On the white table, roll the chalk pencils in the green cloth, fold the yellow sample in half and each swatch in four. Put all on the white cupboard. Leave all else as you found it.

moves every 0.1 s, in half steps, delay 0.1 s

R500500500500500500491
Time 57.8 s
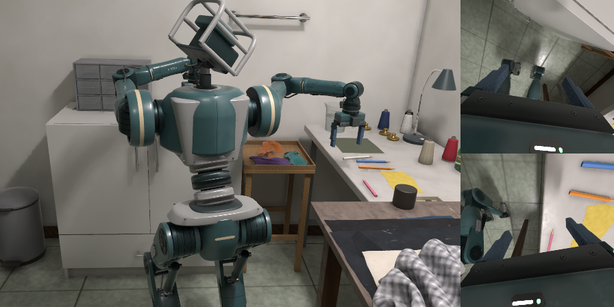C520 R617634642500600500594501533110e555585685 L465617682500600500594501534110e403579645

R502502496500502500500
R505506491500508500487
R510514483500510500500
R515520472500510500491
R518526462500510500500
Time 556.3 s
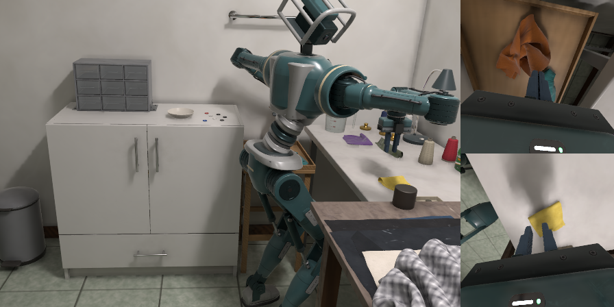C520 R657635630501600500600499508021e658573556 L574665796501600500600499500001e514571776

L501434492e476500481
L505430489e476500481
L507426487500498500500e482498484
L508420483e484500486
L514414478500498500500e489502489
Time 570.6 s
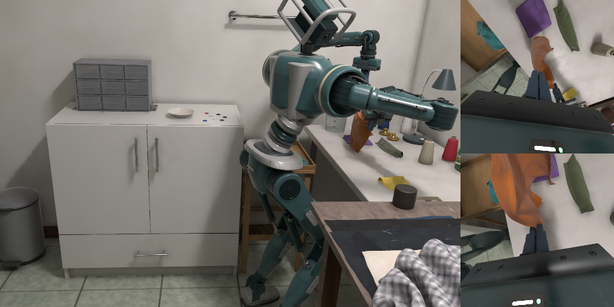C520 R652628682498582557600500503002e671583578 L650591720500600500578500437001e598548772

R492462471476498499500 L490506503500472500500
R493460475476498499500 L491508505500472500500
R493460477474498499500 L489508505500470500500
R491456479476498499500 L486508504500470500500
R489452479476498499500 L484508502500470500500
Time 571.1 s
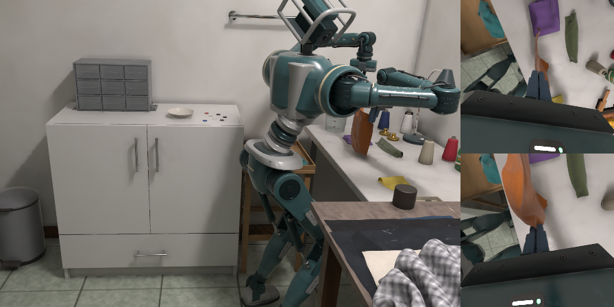C520 R650617674498593536600500505002e673570583 L647593722501600500592499461001e595548774

R487448479476498499500 L482508502500470500500
R486446482478498499500 L480508504500472500500e483496508
R486450484478498499500 L482508504498472502500e483492506
R488456485477500497500 L484506504498470502500e487496506
R492466487477500497500 L488504503500470500500
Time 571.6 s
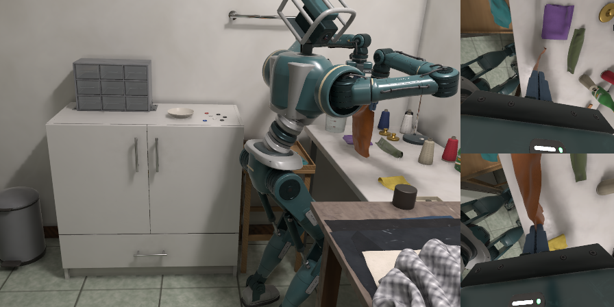C520 R647603668499599514600500507002e673558591 L643595722500600500599500488001e591547776

R497478490478498499500 L492504501500474500500
R497490494 L496502500500484500500
R500498498496500500500
hold
R500500500
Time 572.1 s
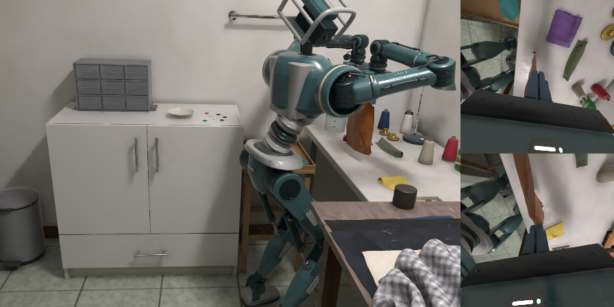C520 R645597666500600500600500507002e673552598 L641596723500600500600500507001e589547777

hold
hold
hold
hold
hold
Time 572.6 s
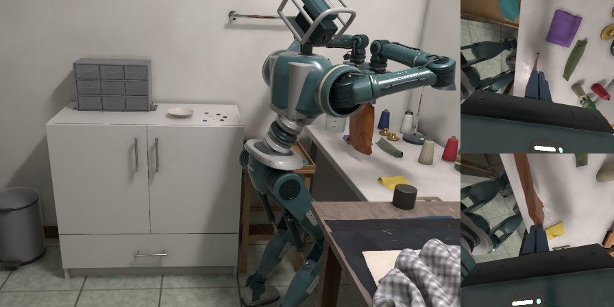C520 R645597666500600500600500507002e673552598 L641596723500600500600500507001e589547777

hold
hold
hold
hold
hold
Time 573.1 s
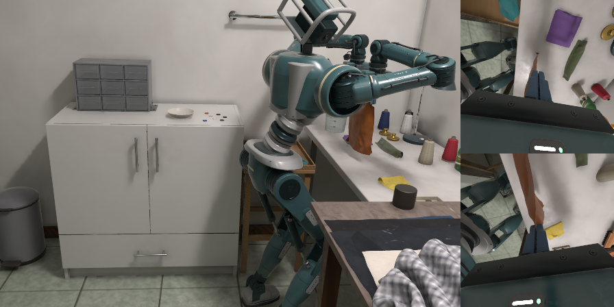C520 R645597666500600500600500507002e673552598 L641596723500600500600500507001e589547777

hold
hold
hold
hold
hold
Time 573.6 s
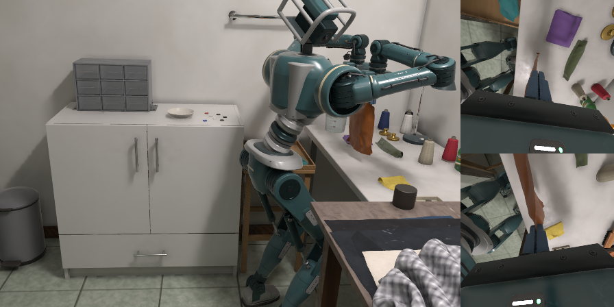C520 R645597666500600500600500507002e673552598 L641596723500600500600500507001e589547777

hold
R488500499500500504500 L488500499500496504500
R471500497499500510500 L472502499501494510500
R453502497499500512500e499496508 L454502499499494512500
R441504495499500512500 L439502499499494512500
R433504494499498510500 L432504500499494512500
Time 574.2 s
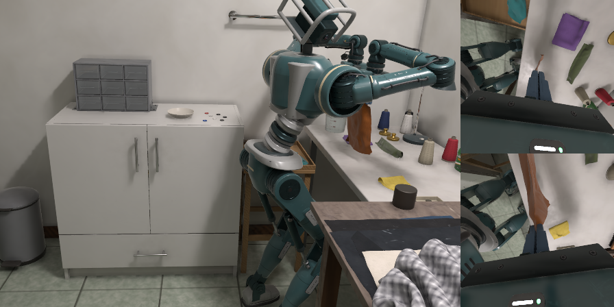C520 R640597666494600500600506507002e673552598 L635596723494600500599506510001e588547778

R431504494499500512500 L432506500499494512500
R441506497497500512500 L441508499499494512500e471500511
R453508497497500512500 L451510498499494512500
R467514496499500508500 L468516498501494508500
R477524497501500506500 L478526499501494506500
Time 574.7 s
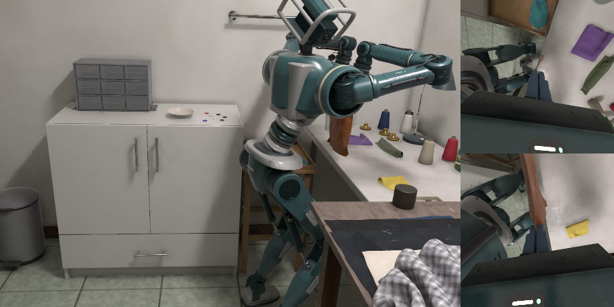C520 R623599665484599498598516507002e673552604 L618598723484599499597516516001e580548781

R484538500 L484538500500494504500
R488548499500500504500 L488546499500492504500
R492550499 L490550499500492504500
R496550498500500502500 L494550501502492504500
R504546502500500502500e502522502 L504546500502494502500
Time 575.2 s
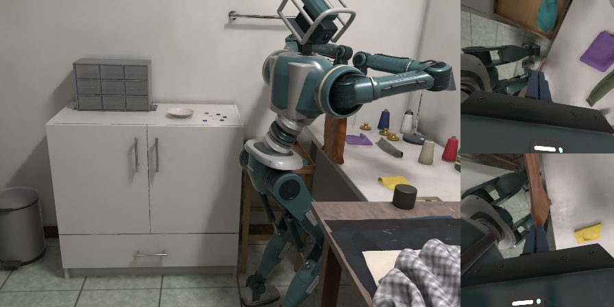C520 R619609664480598498598520507002e675558606 L614609722480598499595520523001e580553783

R514544502500500502500 L512544501500494502500
R525542503500500504500 L524542501500494502500
R534542502 L535542504502494502500e531512490
R543540503500500502500 L543542503502494502500e535508488
R547538504 L545540503500496502500
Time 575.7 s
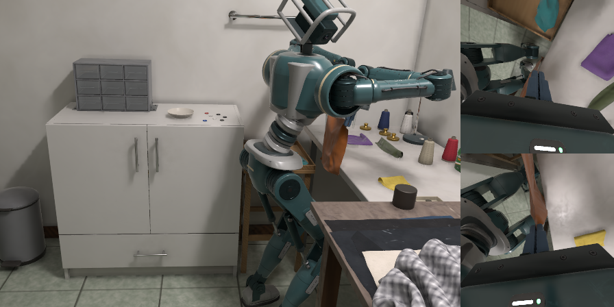C520 R623622665477597498597523507002e676566603 L619621723478597499593522529001e585558782

R547536504500500502500 L547536504500496502500
R545534503 L545534505500494502500
R545530503 L545530503502494500500
R543528503500500502500 L543528503502496500500
R543526505 L543526503502496500500
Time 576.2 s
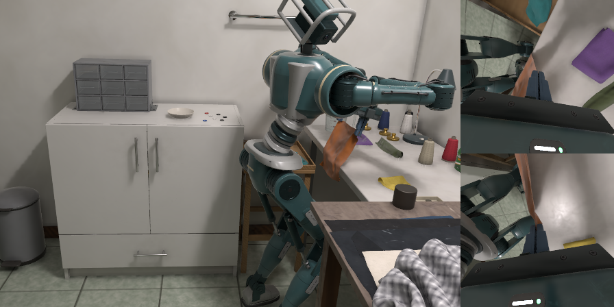C520 R636632665476597498597524507002e676573597 L631631724476597498591524534001e595562778

R545526505 L545526503502496500500
R545524505e499504494 L545524503500496500500
R547522504 L547522504500496500500
R547520504500500500500 L547522504502496500500
R547520503 L547520503502496500500
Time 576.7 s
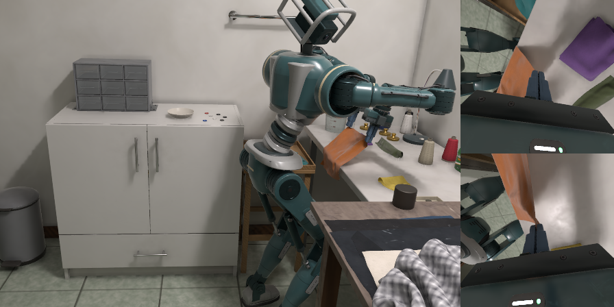C520 R648639667475597498597525507002e676576595 L643638725475597498590524537001e603566773

R545518503 L545518503500494500500
R545518505500500502500 L545518505500496500500
R547518504 L547518504502498500500e531508472
R549516504 L551518504e531508470
R553516504 L555516504e530510468
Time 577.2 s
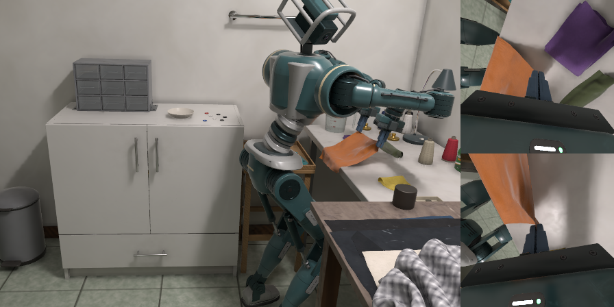C520 R661644667474596498596526507002e675579595 L656643726474597498588524541001e611569767

R553516506 L555516504
R551516506 L551516504
R545512505 L543514503
R532508502 L532508502
R520506502 L522506501
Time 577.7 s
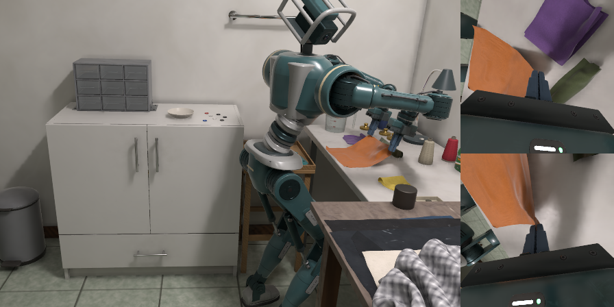C520 R675648668474596498596526507002e676581597 L670647726474596498588525541001e619573757

R510502501
hold
R500500500
L502500502
hold
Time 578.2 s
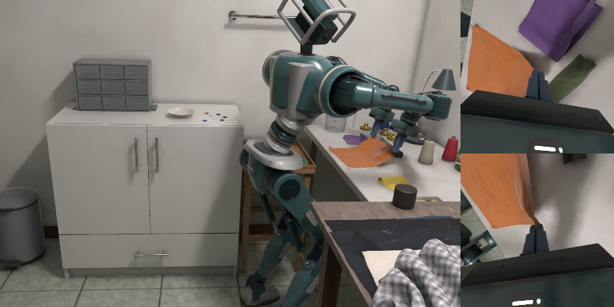C520 R678649669474597498596526507002e676582598 L673648727474597498588524541001e621574755

L500500500
hold
hold
hold
R498498500500500496500 L496496498498512496500
R496494498501500492500 L492494499495522495500
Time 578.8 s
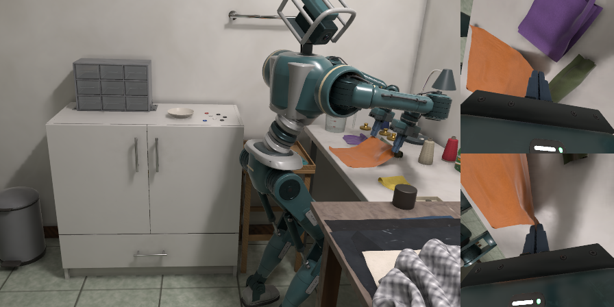C520 R678649669475597498596526507002e676582598 L673648727475597499589524540001e621574755

R490490499501498490500 L486490500495526493500
R484490498501498490500e501480492 L480486498495526493500
R479488496501498490500e501480488 L473482495495526493500
R479486496501500490500 L471482495495528493500
R477488497501500490500 L471484495495528495500
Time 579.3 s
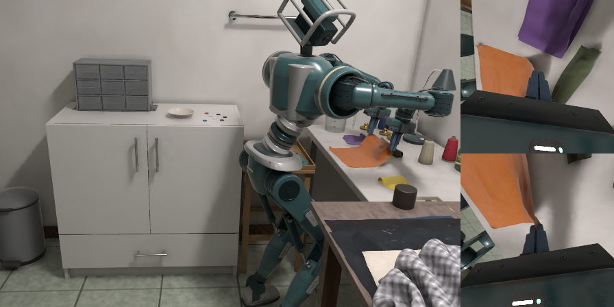C520 R674646668484599499598516508002e676578596 L668645726482598500597518515001e616572762

R477492497501498490500 L471490495493526495500e479486523
R479496496501498490500 L471492497495528493500
R479496496501498488500 L470494498497532492500
R477498497500498486500 L469496496497532494500
R475498497502500486500 L469496496497532494500
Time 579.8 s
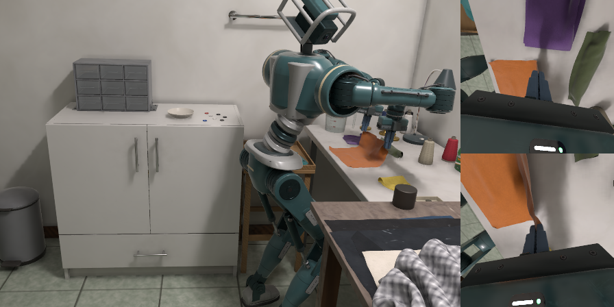C520 R668644667495600499599505510002e676575595 L660642725488599500598512487001e609569768

R475498495503500488500 L467496496497532492500
R475498495501498488500 L467496494497532492500
R475498495500498486500 L469498494497534492500
R475498495500498486500 L469500496497534492500
R475502495501498488500 L469502496499532494500
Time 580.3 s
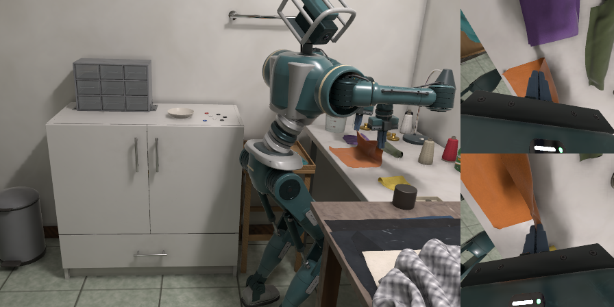C520 R661644666509600501599491510002e676573595 L651641724496600500590504456001e603568774

R475504497501498488500 L471504495499532494500
R475508497501498488500 L471508495501532494500
R475512495501498488500 L470512498501532494500
R475514495500498486500 L471514495501534494500e481498512
R477514497500498486500 L473516495501534494500e485496510
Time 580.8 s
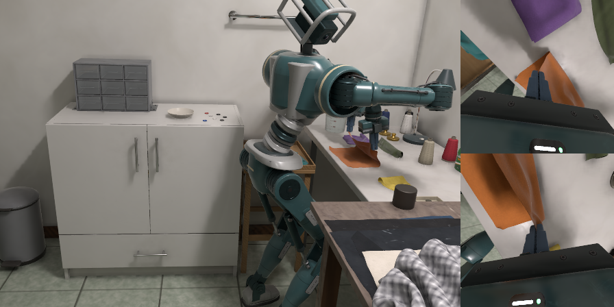C520 R654646665520598501597480512002e676574599 L643643723502600501572499431001e597568778

R477514497501498488500 L475516497501532494500e481504512
R479514496501498488500 L475516497501532494500e483508510
R479516496499498490500 L477516497501530494500
R479514496499498492500 L477514497502528496500
R479518496501498492500 L475518497503528496500
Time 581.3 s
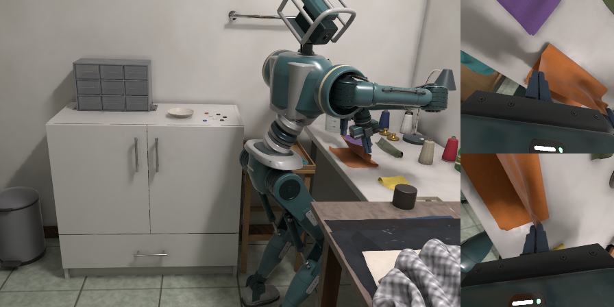C520 R648650664531595502594469514002e676577606 L636648722508600501548496412001e593569780

R481518496501500492500 L475518497503528496500
R483516496499500492500 L479518496503528496500
R486514498499498492500 L482516498503528496500
R488512499501498492500 L486512498503528496500
R494506499501500492500 L492508499502526498500
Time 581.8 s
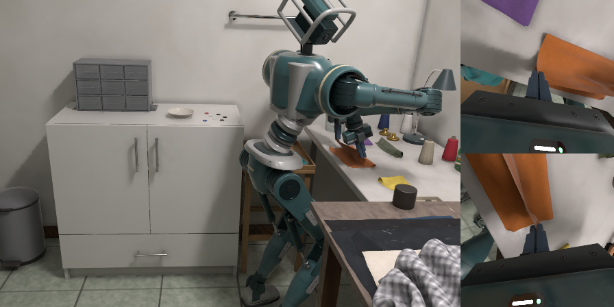C520 R643654663538592502591462515002e675581613 L630652721513599501523498403001e590572782

R498502500 L496504500502516498500
hold
L500500500
hold
hold
R494504499500500498500 L494504499
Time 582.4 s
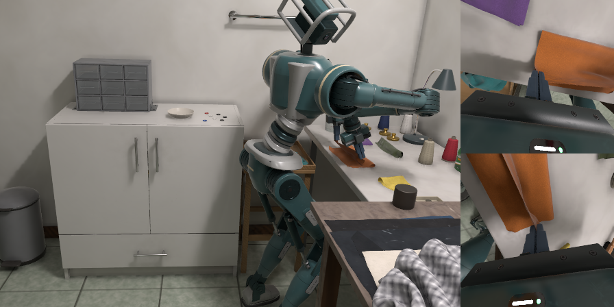C520 R643655663541591503590459515002e675582616 L630653721514599501513499401001e589572782

R485510496500500496500 L488508497
R479514494501498494500 L482512498500498498500
R475518495501500494500 L479516496
R475518497500500496500 L481518496500498498500
R480518498 L483518496500498498500
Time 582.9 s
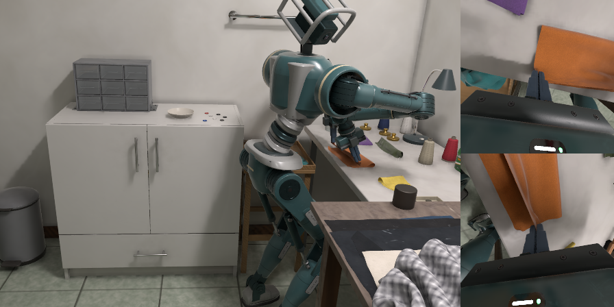C520 R638658662544590503588456515002e674587620 L626656720516599501514499401001e588574783

R484516498500500498500 L488514497500498498500
R490512497 L492512497500498498500e502502500
R494506499 L496508498500498498500
hold
hold
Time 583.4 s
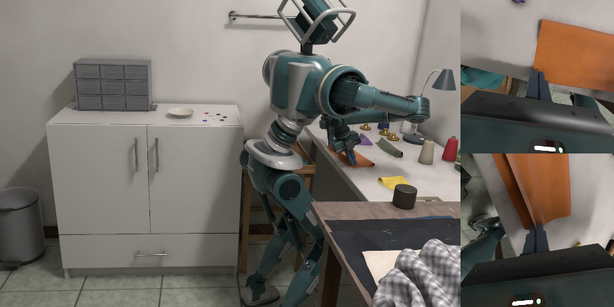C520 R634661662545589503588455515002e672591624 L623659719517598501516498401001e588576783

hold
R500500500500500500514 L500500500500500500515
hold
hold
hold
hold
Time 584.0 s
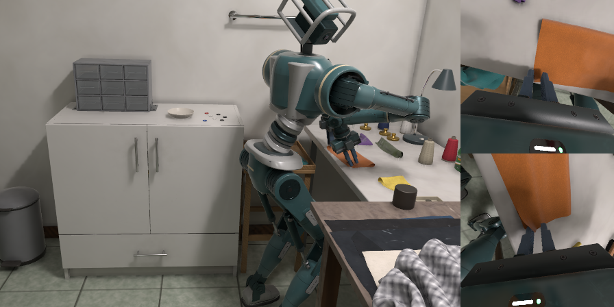C520 R634661662545589503588455515016e672591624 L623659719517598501516498401016e588576783

hold
R494494499 L498494500
R490486497500500502504 L498488500500500502504
R488478497 L496480500
R490474497500500502500 L498474498500500502508
R495466493499500508500 L501466494498500504500
R503460488500502514504 L505464489499500506504
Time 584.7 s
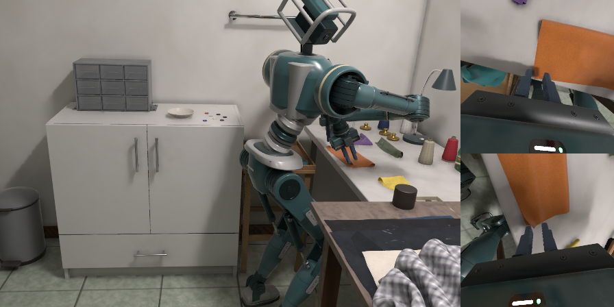C520 R632657661544590503589456515020e672590625 L623655719516599501516498401024e587574783

R506462485500502516500 L507466487501500508500
R504468485500502514500 L505472489501500508500
R503482492499502508500 L503484494
hold
hold
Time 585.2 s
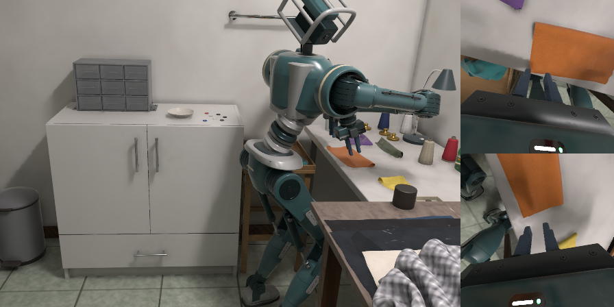C520 R633648658533594502593467513024e675584614 L624647717511599501516499401028e590569782

R500500500
hold
R508498497500500504500 L501500494500500500503
R523496491499502512500 L506498485500498502500
R542490483498502518500e507468410 L513496470500498504506
